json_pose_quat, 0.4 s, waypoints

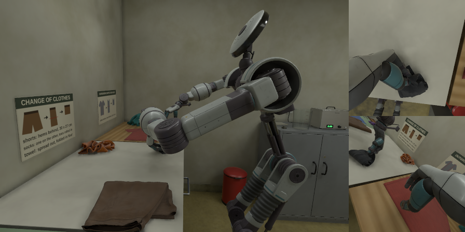R 549 -524 966, 15 10 -98, 81 56 18, 46, tips 22 25 153, 30 91 154, 6 91 154. L 567 -176 882, -64 -50 -59, -47 -35 81, 0, tips 19 -46 153, 30 -64 155, 6 -63 153. Base. Camera 429 1073 1291, 5 -99 -16, -100 -5 2
{"right": {"position": [0.549, -0.524, 0.966], "rotation": [0.045, 0.464, 0.881, 0.081], "gripper": 0.046, "thumb": [0.022, 0.025, 0.153], "index": [0.030, 0.091, 0.154], "middle": [0.006, 0.091, 0.154]}, "left": {"position": [0.567, -0.176, 0.882], "rotation": [0.408, 0.799, -0.397, -0.196], "gripper": 0.000, "thumb": [0.019, -0.046, 0.153], "index": [0.030, -0.064, 0.155], "middle": [0.006, -0.063, 0.153]}, "base": [0.000, 0.000, 0.000]}

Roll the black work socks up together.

{"right": {"gripper": 0.045, "index": [0.029, 0.092, 0.154]}, "left": {"position": [0.569, -0.174, 0.885], "rotation": [0.390, 0.808, -0.400, -0.185], "gripper": 0.013, "thumb": [0.022, -0.031, 0.154], "index": [0.030, -0.085, 0.156], "middle": [0.006, -0.082, 0.154]}}
